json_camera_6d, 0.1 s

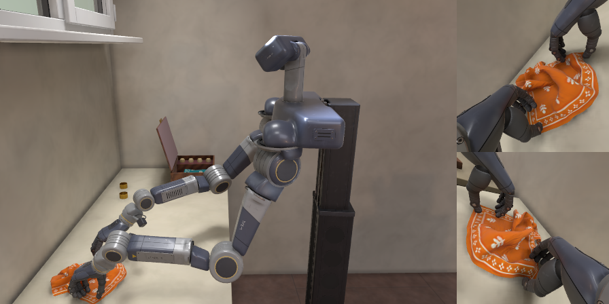R -427 375 1246, -13 96 23, -88 -1 -47, 41, tips 15 19 124, 21 74 125, 4 74 125, -12 75 122, -28 77 109. L -416 431 1073, -6 95 32, 93 17 -34, 32, tips 15 -24 125, 21 -71 125, 4 -71 125, -12 -72 122, -27 -74 109. Base. Camera 1542, 0 -96 -29
{"right": {"position": [-0.427, 0.375, 1.246], "rotation": [0.451, 0.263, -0.853, -0.882, -0.013, -0.470], "gripper": 0.041, "thumb": [0.015, 0.019, 0.124], "index": [0.021, 0.074, 0.125], "middle": [0.004, 0.074, 0.125], "ring": [-0.012, 0.075, 0.122], "little": [-0.028, 0.077, 0.109]}, "left": {"position": [-0.416, 0.431, 1.073], "rotation": [0.372, -0.272, 0.887, 0.926, 0.173, -0.336], "gripper": 0.032, "thumb": [0.015, -0.024, 0.125], "index": [0.021, -0.071, 0.125], "middle": [0.004, -0.071, 0.125], "ring": [-0.012, -0.072, 0.122], "little": [-0.027, -0.074, 0.109]}, "base": [0.000, 0.000, 0.000]}

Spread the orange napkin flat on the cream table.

{"right": {"position": [-0.427, 0.377, 1.246], "rotation": [0.455, 0.265, -0.850, -0.882, 0.002, -0.471], "gripper": 0.042, "thumb": [0.015, 0.017, 0.124], "index": [0.021, 0.074, 0.125], "middle": [0.004, 0.075, 0.125], "ring": [-0.012, 0.075, 0.122], "little": [-0.028, 0.077, 0.109]}, "left": {"position": [-0.416, 0.434, 1.074], "rotation": [0.372, -0.272, 0.887, 0.927, 0.156, -0.341], "gripper": 0.034, "thumb": [0.016, -0.022, 0.125], "index": [0.021, -0.070, 0.126], "middle": [0.004, -0.070, 0.126], "ring": [-0.012, -0.072, 0.122], "little": [-0.027, -0.074, 0.110]}, "base": [0.000, 0.000, 0.000]}
